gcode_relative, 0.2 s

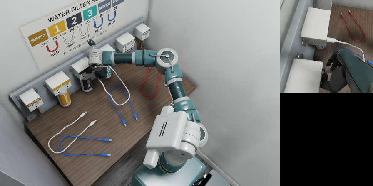R 682 -150 962, 47 38 -80, -21 -83 -52, 12, tips 19 28 106, 17 66 108, 6 43 75, -10 41 66, -22 39 60. Base. Camera 29 258 1916, 34 -45 -83, -71 -70 9

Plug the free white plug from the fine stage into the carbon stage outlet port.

G91 G1 X-1.8 Y-0.1 Z-0.2 A0.2 B-0.2 C2.0 S12.1
M100 (thumb) -0.6 1.0 -0.1
